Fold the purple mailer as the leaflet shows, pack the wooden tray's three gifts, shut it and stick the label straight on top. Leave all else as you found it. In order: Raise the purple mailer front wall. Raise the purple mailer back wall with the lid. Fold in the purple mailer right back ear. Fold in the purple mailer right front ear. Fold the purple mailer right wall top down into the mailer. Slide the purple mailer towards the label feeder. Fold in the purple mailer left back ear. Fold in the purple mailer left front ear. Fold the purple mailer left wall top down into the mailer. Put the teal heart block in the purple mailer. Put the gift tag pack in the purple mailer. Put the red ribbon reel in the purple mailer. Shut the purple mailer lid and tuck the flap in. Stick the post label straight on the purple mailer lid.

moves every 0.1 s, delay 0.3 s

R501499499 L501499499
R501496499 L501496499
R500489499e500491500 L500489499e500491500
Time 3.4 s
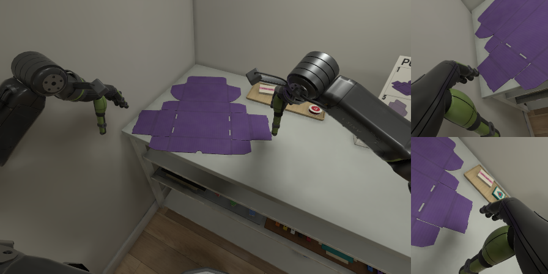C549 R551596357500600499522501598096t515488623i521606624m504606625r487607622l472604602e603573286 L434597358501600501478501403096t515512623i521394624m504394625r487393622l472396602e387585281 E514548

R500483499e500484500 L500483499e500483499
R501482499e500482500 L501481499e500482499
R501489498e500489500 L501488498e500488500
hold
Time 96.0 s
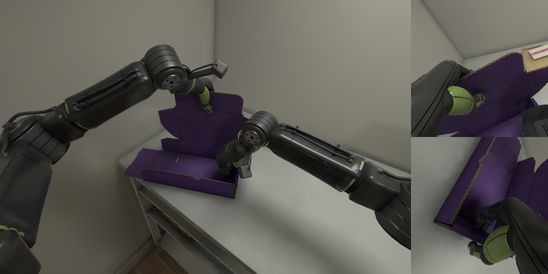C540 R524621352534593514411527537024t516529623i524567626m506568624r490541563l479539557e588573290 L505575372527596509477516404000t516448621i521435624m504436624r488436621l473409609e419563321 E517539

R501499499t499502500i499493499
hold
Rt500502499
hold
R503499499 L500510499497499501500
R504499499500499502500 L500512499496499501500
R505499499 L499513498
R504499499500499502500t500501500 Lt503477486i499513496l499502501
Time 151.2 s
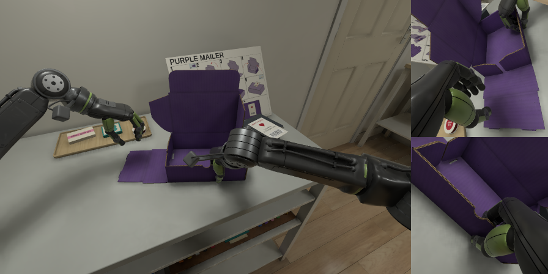C538 R510611346500600498477502597000t516540624i521552624m504550624r488547622l473550609e589564296 L445588364511599505410513458030t515476624i521430626m504431626r488430621l472428609e388572292 E513537

Lt500502500i499497500m500502499
Lt500511502i498487502m500513491r500507497l501503500
Lt500523502i496475501m501522474r501522483l504517493
Lt500530499i495472498m502520461r502529461l507531477
Lt500524496i496479496m502511465r502519454l505527460
Lr501505467l502513461
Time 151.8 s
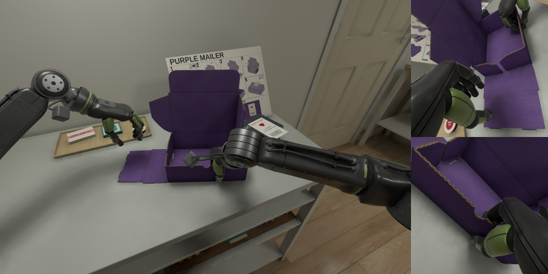C538 R510611346500600498477502597000t516540624i521552624m504550624r488547622l473550609e589564296 L445588364511599505410513458043t515488627i519415628m505446613r488441615l474435607e388572292 E513537

Lm500502492l501503479
Lm500500495l501500494
Lr500500498l501500498
hold
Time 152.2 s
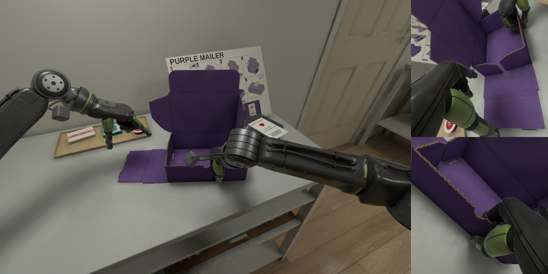C538 R510611346500600498477502597000t516540624i521552624m504550624r488547622l473550609e589565296 L445588364511599505410513458071t515512623i515395624m506457577r490460568l479462563e388572292 E513537

hold
Ll500500499
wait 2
L495510500t500494502i500503501l500499499
L489520499t501484501i500511502
L487522499t500484498i500511501
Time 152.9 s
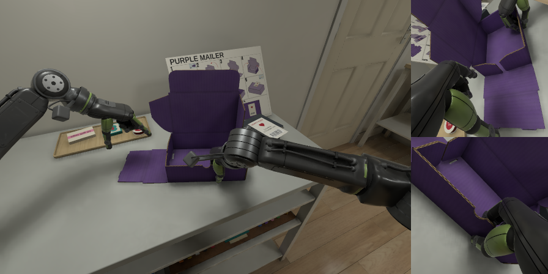C538 R510611346500600498477502597000t516540624i521552624m504550624r488547622l473550609e589565296 L445588364511599505410513458072t515512623i515395624m506456575r490460566l479462561e388572292 E513537

L488521499t500488495i500513496
L492519500t500491490i500511491
L497517500t501490485i501513483
L499515500t500495491i500507488
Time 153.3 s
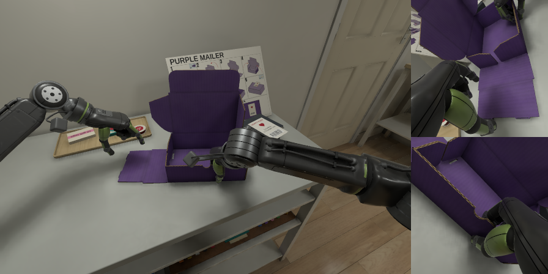C538 R510611346500600498477502597000t516540624i521552624m504550624r488548622l473550609e589564296 L439598363511599505410513458047t515494622i515409625m506456575r490460566l479461560e385573287 E513537

L500514500t500496493i500503492
L500513500t500498499i500500501m500500499
L501513500t500493498i500505500m500500497r500500498l500500498
L501514500t500498500i500502499m500500499r500500499l500500499
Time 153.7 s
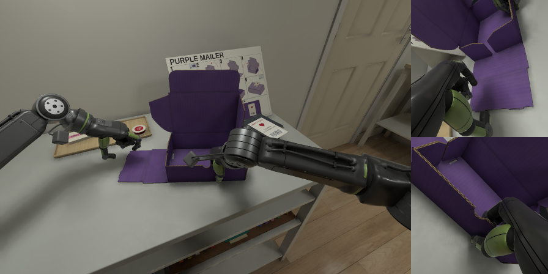C538 R510611346500600498477502597000t516540624i521552624m504550624r488547622l473550609e589565296 L438605363512599505410513458031t516485609i516422609m506456575r490460566l479461560e384575285 E513537

L501513501t500496499i501505497m500500498r500500498l500500498
L501512501t500503499i500498499m500500502r500500501l500500501
L501510500e499499499
L501507500t500503500
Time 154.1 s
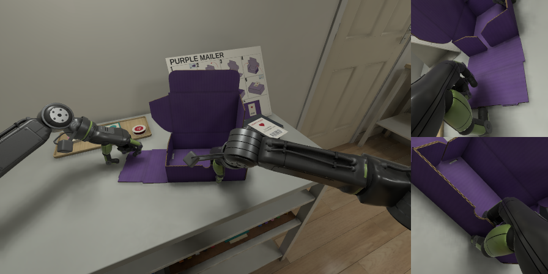C538 R510611346500600498477502597000t516540624i521552624m504550624r488548622l473550609e589565296 L438611363512599505410513458025t516481607i516425608m506456573r490460565l478461558e384576284 E513537

L500505500r500500501
L501505501
L501505501
L501506500499500500500
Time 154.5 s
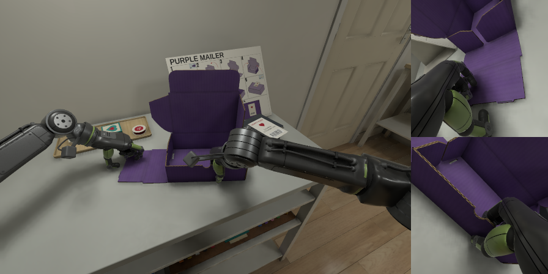C538 R510611346500600498477502597000t516540624i521552624m504550624r488548622l473550609e589565296 L438614363512599506410513458029t516484607i516423608m506456575r490460566l478461560e384576284 E513537

hold
hold
L505505501
L508504501
L510504501
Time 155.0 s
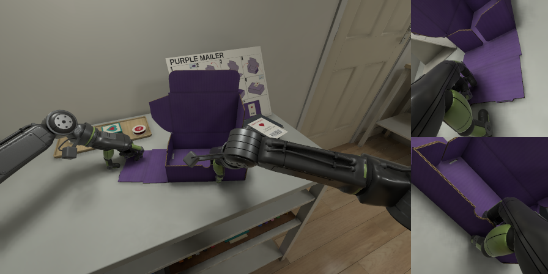C538 R510611346500600498477502597000t516540624i521552624m504550624r488548622l473550609e588565296 L438614363511599505410512458029t516483607i516423608m506456575r490460566l478461560e384577284 E513537

L511504501
L512504500
L511504500
L508504500
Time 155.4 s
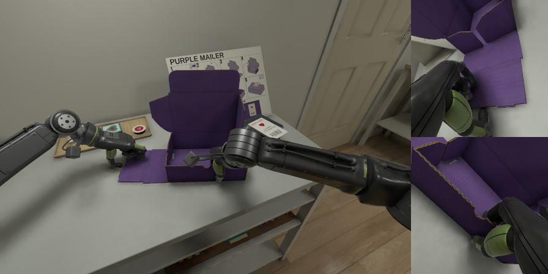C538 R510611346500600498477502597000t516540624i521552624m504550624r488548622l473550609e589565296 L441614364511599505410512458029t515484607i516423608m506456575r490460566l478461560e385577286 E513537

Lt502499499
Lt503498499
hold
L506504500500501499500t504497499
L507502499500504498500
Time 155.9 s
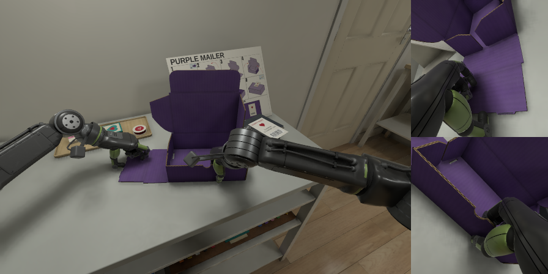C538 R510611346501600498477502597000t516540624i521552624m504550624r488548622l473550609e589565296 L443614364510599505410512458030t514485607i516423608m506456575r490460566l478461560e386578286 E513537

L509500498500507498500
L511497499500507498500t504497499
L513494499500506497500
L516492499t505496498
L518491499500501497500t506495497
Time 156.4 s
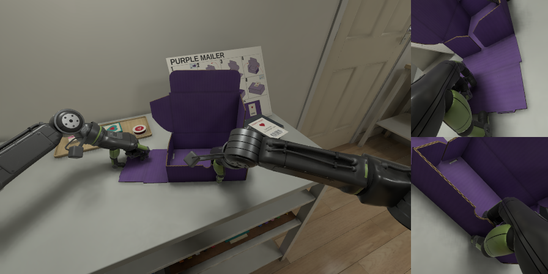C538 R511611346501600498477502597000t516540624i521552624m504550624r488548622l473550609e590564296 L443614363512599505408513464031t514485607i516423608m506456575r490460566l478461560e387578287 E513537

L521489499500499496500t506494496
L523486498500498495500t507493496
L526484497501498494500t507492496
R494511498 L528483497501497493500t508492496
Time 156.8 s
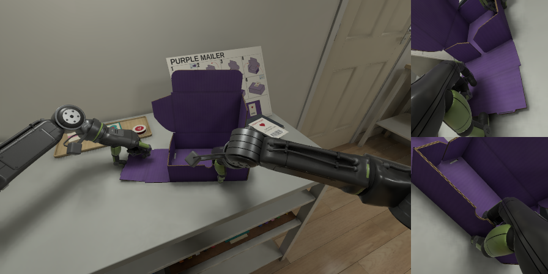C538 R512611346501600498478502597000t515539624i521552624m504550624r488547622l473550609e590564295 L446610364514599506407516467032t513487608i516423608m506456575r490460566l478461560e388578288 E513537

L531484496501495493500
L531485496500494494500t509496497
L523475500501492496500t503500499
L526475499500492497500t503500499l501500500
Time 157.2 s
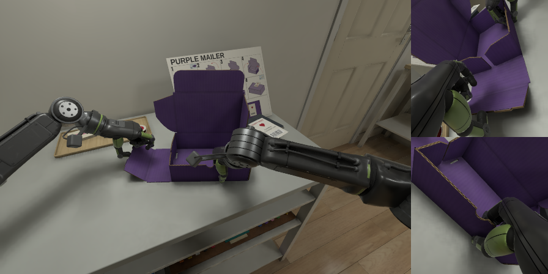C538 R511611346501600498477502597000t515540624i521552624m504550624r488547622l473550609e590565296 L453601363521597509410523464025t517480605i516423608m506456575r490460566l478461560e388578289 E513537

L530480499500494498500t503500499
L532485499499496499500t502499499
L529492499499497499500t502499499r500502499
L520498499499498499500t501500499
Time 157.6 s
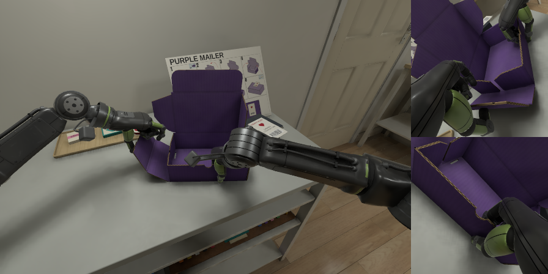C538 R511611346501600498477502597000t515539624i521552624m504550624r488547622l473550609e589564296 L464590363524596514415528456027t518482606i516423608m506456575r490459567l479461559e390576292 E513537

L496507498r500502498e494498494
L474516498499501499500t501501499l501501501e483497481
L465525499499504500500t500502499
L465527502499506500500t499502499r500499501
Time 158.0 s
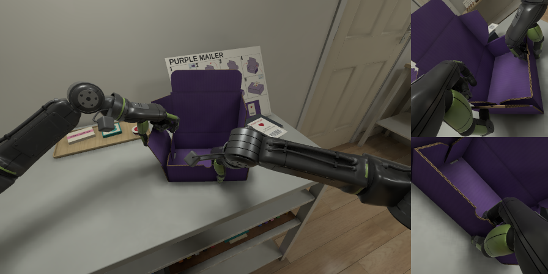C538 R510611346501600498477502597000t515539624i521552624m504550624r488547622l473550609e588564296 L472587363524596514415528454027t518481606i516423608m506456575r490460566l479461559e391576295 E513537

L467526503498507501500t498502500
L466521502498507503500t498502501l500499500
L464510500499505504500t498502501
L462497499499501503500
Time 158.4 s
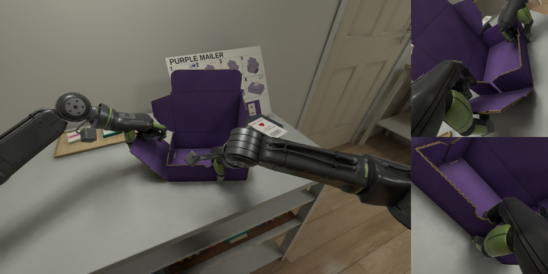C538 R510611346501600498477502597000t515539624i521552624m504550624r488547622l473550609e589564296 L456598363524596510412527461027t518482606i516423608m506456575r490460566l479462560e386577288 E513537

L468485499498494504500
L477478499497488507500
L485474499496485508500
L489475498495484506500
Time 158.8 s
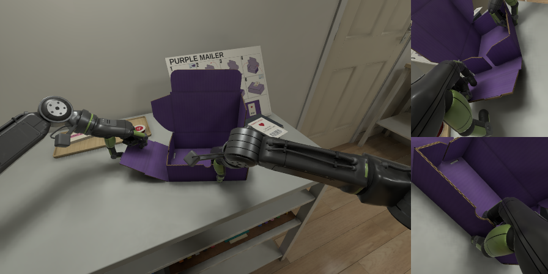C538 R510611346501600498477502597000t515539624i521552624m504550624r488547622l473550609e589564296 L441600362521598508410522463029t516484607i516423608m506456575r490460566l479461560e383573284 E513537

L491485498493485499500
L493496497492486491500
L494500497491486487500
L495501497491487487500
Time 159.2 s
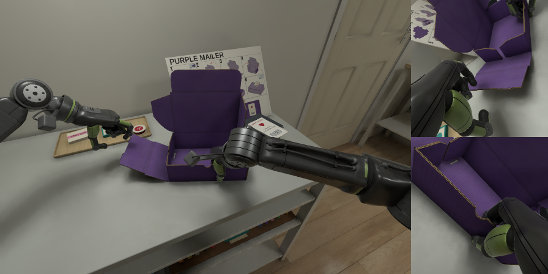C538 R510611346501600498477502597000t515540624i521552624m504550624r488547622l473550609e589564296 L434589361511599505419512442029t516484607i516423608m506456575r490460566l479461560e381568282 E513537

L495501497491487487500
L495501496490487487500
L495502496490487487500
L495502496491486487500
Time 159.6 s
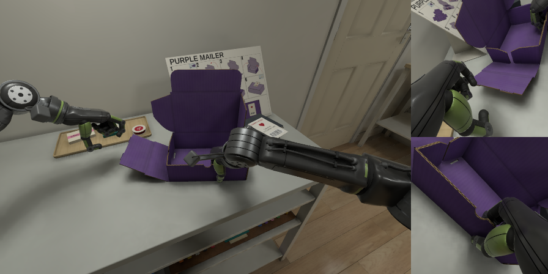C538 R510611346501600498477502597000t515540624i521552624m504550624r488547622l473550609e589564296 L432589359529595496435517425029t516484607i516423608m506456575r490460566l479461560e377565275 E513537

L495502495491486487500
L495502495491487487500
L495502496491487487500
L496501496491488488500
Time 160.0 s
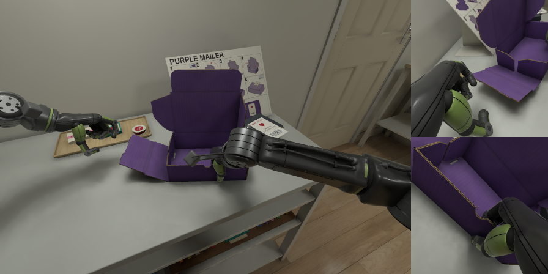C538 R510611346501600498477502597000t515540624i521552624m504550624r488547622l473550609e589564296 L430590357550586491456516412029t516484607i516423608m506456575r490460566l479461560e375558268 E513537

L498501498494492492500
hold
hold
hold
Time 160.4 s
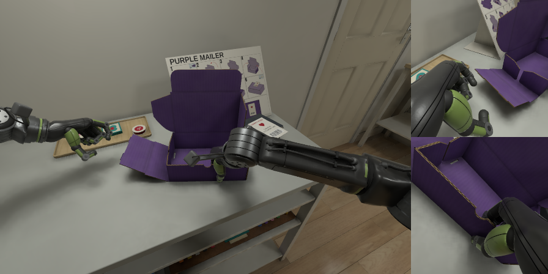C538 R510611346501600498477502597000t515540624i521552624m504550624r488547622l473550609e589564296 L429590355567573492477510403029t516484607i516423608m506456575r490460566l479461560e374551263 E513537

Lt500500501i500499502
Lt501504508i500493510m499499511
L500499500t502513515i502483516m498486534
Lt499522514i505477513m499463546
Lt497523507i507482505m501444535
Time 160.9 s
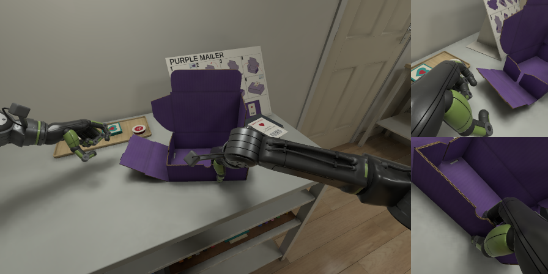C538 R510611346501600498477502597000t515540624i521552624m504550624r488547622l473550609e589564296 L429590355568573492477510403030t516484608i516422610m506456575r490460566l479461560e374551263 E513537

L501500501t499514501m502453514
Lt500506499i503498499m501474501
hold
Lt499501500m500497500
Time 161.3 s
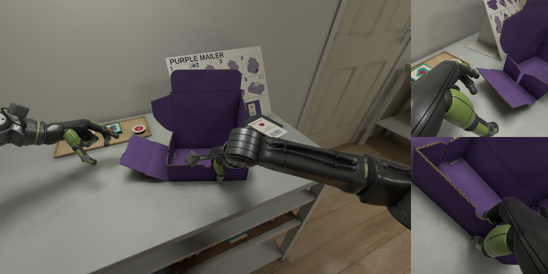C538 R510611346501600498477502597000t515540624i521552624m504550624r488547622l473550609e589564296 L429590355568573492477510403091t515509624i522395625m505410626r490460566l479461560e374551263 E513537

Lt499492501i501502500m500506500
L502505501t500483502i500509500m500513501
L503511501t500486501i500508499m500512500
L504514501500501500500i500506498m500512500
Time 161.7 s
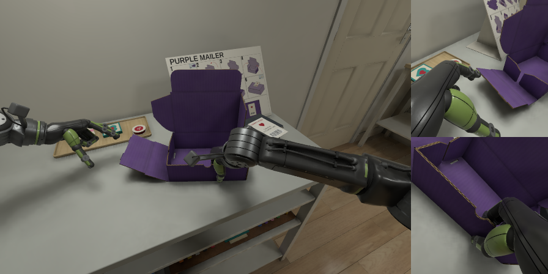C538 R510611346501600498477502597000t515540624i521552624m504550624r488547622l473550609e589564296 L429590355568573492477510403096t515512623i523399626m506394625r490460566l479461560e374551263 E513537

L504513501i500508499m500512500
L503513502t500497498i500512500m500512500
L503513501t500491499i500513500m500511500
L504514501t500489500i500505500m500505500
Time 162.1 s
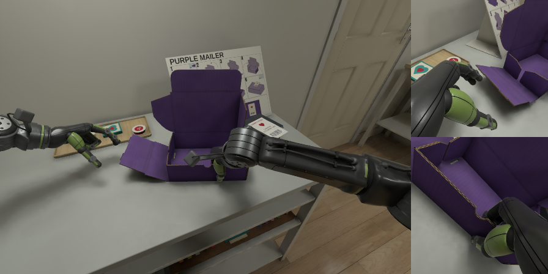C538 R510611346501600498477502597000t515540624i521552624m504550624r488547622l473550609e589564296 L430595355568573491476510403071t515496625i523409625m506411625r490460566l479461560e374553265 E513537

L504513501t500499500m500501500
L503513502t500492500i500505500m500505499r500500499l500500499
L504512502500501500500t500497500i500503500m500501500r501500500l500501500
L508509501t500495500r500500501l500501500
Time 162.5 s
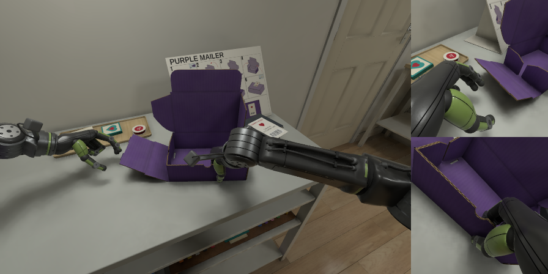C538 R510611346501600498477502597000t515540624i521552624m504550624r488547622l473550609e589564296 L431601356568573491476510403050t515487624i523422625m506422625r490460566l479461560e374556266 E513537

L512504501t500499500r500500501
L515501501l500499500
L516500501
L516501501
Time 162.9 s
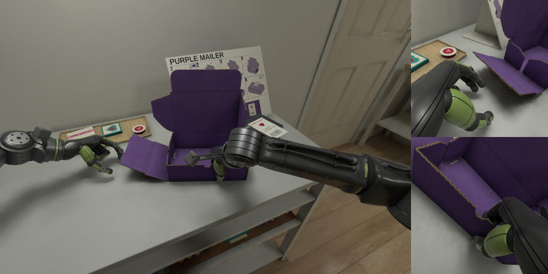C538 R510611346501600498477502597000t515540624i521552624m504550624r488547622l473550609e589564296 L433605356568573490475510404044t515483624i523424625m506424625r490460566l479462560e374559267 E513537

L516499501501500501500
L517488503505507503500
L518476505510515506500
L518475506514518507500
